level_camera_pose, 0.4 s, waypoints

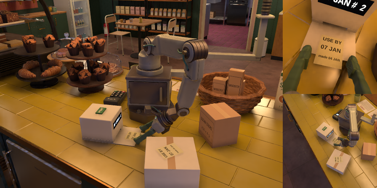R -21 594 866, -74 64 20, 26 0 97, 76. Camera 614, -1 43 90, 100 3 0
R495648466426564520526500597076

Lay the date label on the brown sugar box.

R495649467
